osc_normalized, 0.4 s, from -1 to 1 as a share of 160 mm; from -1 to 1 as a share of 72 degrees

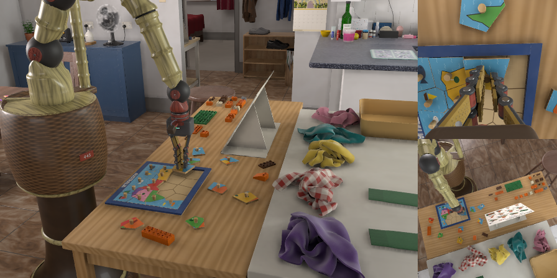R 491 217 49, -1 0 -100, 92 39 -1, 9. Base. Camera 1470 -808 725, -59 71 -38, 78 63 -3

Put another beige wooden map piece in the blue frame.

[-0.010, 0.010, -0.081, 0.000, 0.000, 0.000, 1.00, 0.000, 0.000, 0.000]
